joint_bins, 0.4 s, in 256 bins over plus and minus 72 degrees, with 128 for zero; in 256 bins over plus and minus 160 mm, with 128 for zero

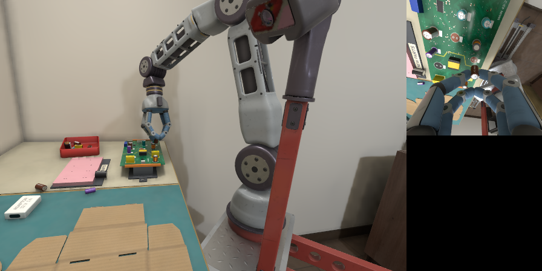R joints 9 12 111 10 75 107, 707 -14 905, -28 22 -93, -51 -86 -4, 9, tips 18 -11 147, 18 14 146, -18 5 144, -18 -5 144. Torso joints 226. Base. Camera 224 591 1129, 43 -87 -26, -88 -46 8

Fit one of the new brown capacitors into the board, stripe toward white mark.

127 130 128 127 128 133 0 128 128 128 128 128 128 128 128 128 128 128 128 128 128 128 128
